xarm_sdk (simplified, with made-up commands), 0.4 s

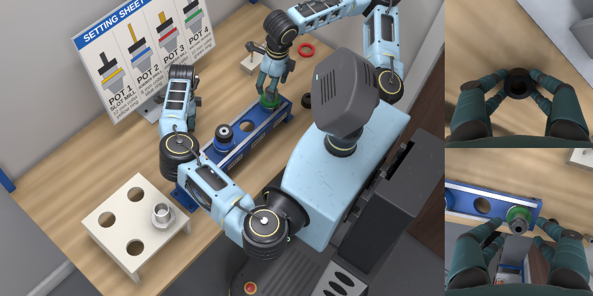R 341 -193 196, 0 1 -100, 15 -99 -1, 51, tips 19 -34 131, 19 33 131, -19 33 131, -19 -34 131. L 535 -33 18, 0 0 -100, 59 -81 0, 33, tips 19 24 131, 19 -26 131, -19 -25 132, -19 25 132. Base. Camera -91 585 1301, 32 -41 -86, -78 -62 0
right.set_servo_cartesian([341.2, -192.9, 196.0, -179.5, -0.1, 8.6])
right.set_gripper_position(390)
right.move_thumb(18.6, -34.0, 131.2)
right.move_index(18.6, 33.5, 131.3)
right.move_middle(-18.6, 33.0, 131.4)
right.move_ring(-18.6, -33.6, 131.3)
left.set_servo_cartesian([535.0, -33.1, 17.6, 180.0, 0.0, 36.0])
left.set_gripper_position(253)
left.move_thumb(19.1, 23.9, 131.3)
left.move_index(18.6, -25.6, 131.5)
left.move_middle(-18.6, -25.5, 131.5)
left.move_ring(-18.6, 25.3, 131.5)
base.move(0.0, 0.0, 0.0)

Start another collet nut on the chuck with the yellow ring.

right.set_servo_cartesian([319.4, -240.4, 222.4, -179.5, -0.1, 37.3])
right.set_gripper_position(393)
right.move_thumb(18.1, -34.3, 130.8)
right.move_index(18.6, 33.5, 131.4)
right.move_middle(-18.6, 33.5, 131.4)
right.move_ring(-18.6, -34.9, 130.7)
left.set_servo_cartesian([534.4, -32.9, 36.4, 180.1, 0.2, 39.4])
left.set_gripper_position(115)
left.move_thumb(18.1, 13.0, 127.9)
left.move_index(18.6, -8.2, 126.1)
left.move_middle(-18.6, -7.0, 126.2)
left.move_ring(-18.6, 7.1, 126.2)
base.move(0.1, -0.1, 0.0)
